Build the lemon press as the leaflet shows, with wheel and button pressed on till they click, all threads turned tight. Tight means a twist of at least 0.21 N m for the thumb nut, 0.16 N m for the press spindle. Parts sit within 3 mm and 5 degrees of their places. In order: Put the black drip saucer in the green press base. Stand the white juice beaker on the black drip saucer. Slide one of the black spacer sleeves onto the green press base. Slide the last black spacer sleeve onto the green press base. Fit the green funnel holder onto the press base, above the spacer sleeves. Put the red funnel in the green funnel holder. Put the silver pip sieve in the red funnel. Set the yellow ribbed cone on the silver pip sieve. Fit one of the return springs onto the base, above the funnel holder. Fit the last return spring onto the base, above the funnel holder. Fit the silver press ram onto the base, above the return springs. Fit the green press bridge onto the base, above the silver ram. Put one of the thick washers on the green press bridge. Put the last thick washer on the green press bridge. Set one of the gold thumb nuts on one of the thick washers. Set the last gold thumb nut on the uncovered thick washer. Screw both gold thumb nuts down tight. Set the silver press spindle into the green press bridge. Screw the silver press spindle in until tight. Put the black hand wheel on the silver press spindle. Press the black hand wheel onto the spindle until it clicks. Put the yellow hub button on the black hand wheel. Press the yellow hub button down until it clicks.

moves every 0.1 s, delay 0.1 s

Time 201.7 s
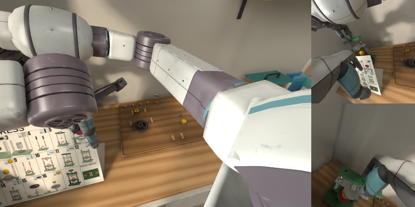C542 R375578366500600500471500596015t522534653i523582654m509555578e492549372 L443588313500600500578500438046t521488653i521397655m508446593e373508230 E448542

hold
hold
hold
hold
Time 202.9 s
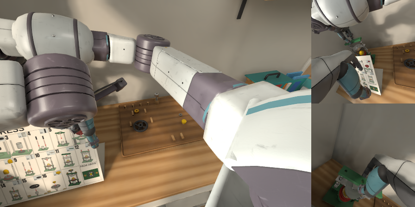C542 R375582366501600500471500596015t522534653i523582654m509555578e492551372 L443588313500600500578500438046t521488653i521397655m508446593e373508230 E448542

R500503500
R500500500
hold
hold
R500505500
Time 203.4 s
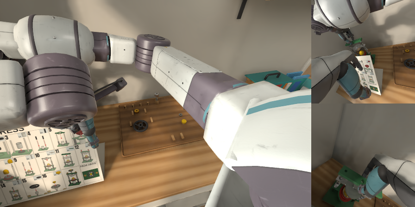C542 R375583366501600500471500596015t522534653i523582654m509555578e492551372 L443588313500600500578500438046t521488653i521397655m508446593e373508230 E448542

R500511500
R500514500
R500512500
R500509500
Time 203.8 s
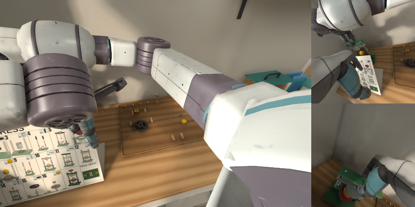C542 R375588366501600500471500596015t522534653i523582654m509555578e492553372 L443588313500600500578500438046t521488653i521397655m508446593e373508230 E448542

R501507499t501514497i502487497
R501504499t500505499i500496499
Rt500499500i500501500
R500500500
